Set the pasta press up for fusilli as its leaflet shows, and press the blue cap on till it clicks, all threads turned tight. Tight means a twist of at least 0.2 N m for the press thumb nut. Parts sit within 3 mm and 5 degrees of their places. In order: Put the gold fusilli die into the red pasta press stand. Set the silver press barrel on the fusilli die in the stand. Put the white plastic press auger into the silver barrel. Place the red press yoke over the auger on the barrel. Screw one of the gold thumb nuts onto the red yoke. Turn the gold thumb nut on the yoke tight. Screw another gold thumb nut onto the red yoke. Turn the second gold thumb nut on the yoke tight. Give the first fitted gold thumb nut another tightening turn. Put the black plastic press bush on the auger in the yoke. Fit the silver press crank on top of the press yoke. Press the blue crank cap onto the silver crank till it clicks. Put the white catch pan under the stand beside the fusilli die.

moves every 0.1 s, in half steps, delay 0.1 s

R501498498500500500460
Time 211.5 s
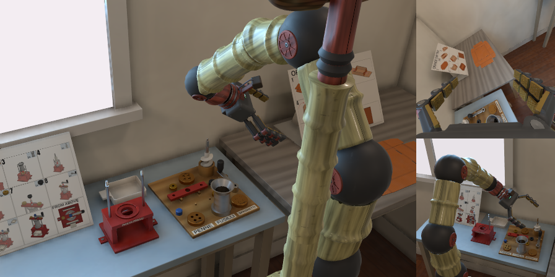C533 R547677549570559540520537409132e545577448

R495502503499508502460
R485508514497520505460
R468518531497538511500
R453528545496554516500
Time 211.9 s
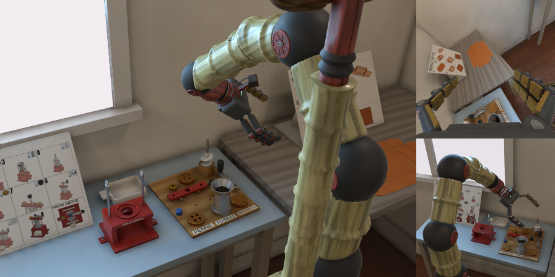C533 R545678551572561532510536407132e543579452

R443534553497566519500
R442540556499570521460
R441540554503572522460
R439542554506576523460
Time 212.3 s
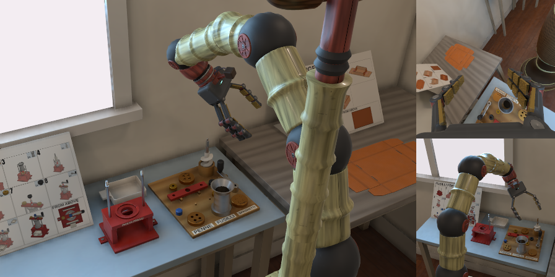C533 R530687564567574490454531417100e530596484

R435546555510578522500
R432554558514580521500
R432558558517584520500
R432562556519584520500
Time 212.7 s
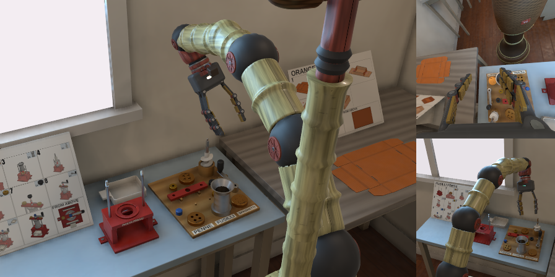C533 R515699577540584464412526461070e528617506

R433566554523584517500
R436570551526584512500
R438574549527586510500
R442578548528586505500
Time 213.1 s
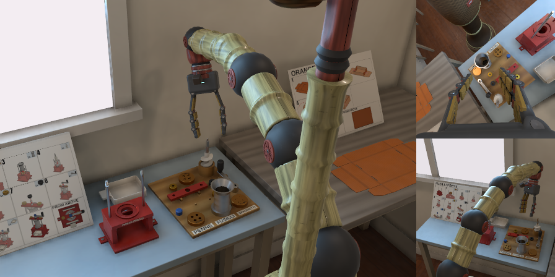C533 R501714589509593464404519523070e530630516

R445584545529586501500
R452590541531586499500
R457592535530584495500
R466596529528584489500
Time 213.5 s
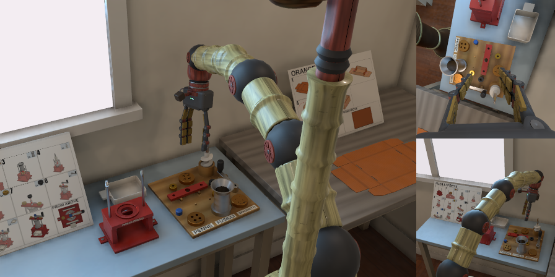C533 R491734598494598481437511577070e529634516

R472600521525582485500
R483596515521572486500
R490584509518556489500
R497558503513534493500
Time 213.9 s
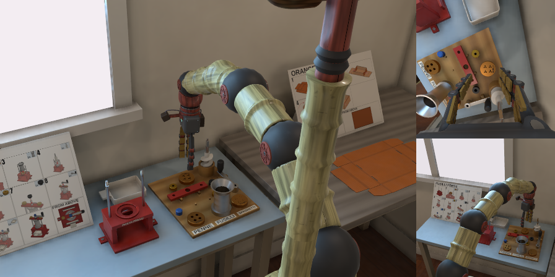C533 R487754602498600497484503599070e524640516

R500532498507518496500
R501510498
hold
hold
